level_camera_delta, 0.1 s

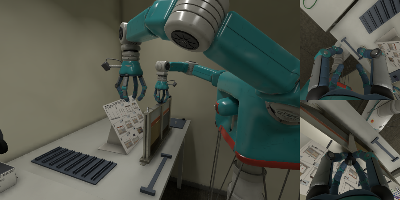R 75 201 989, -1 100 0, -46 0 -89, 20, tips 0 -16 122, 17 0 122, 0 18 122, -17 0 122. L -66 104 576, 0 100 0, -96 0 28, 50, tips 0 32 123, 32 0 123, 0 -32 123, -32 0 123. Base. Camera 477, 1 19 98, 100 -3 0

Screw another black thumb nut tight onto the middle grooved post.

R500498500500498500485t500515492i477500486m501477486r522499487 L500500500500500500499t500500500i500500500m500500500r500500500
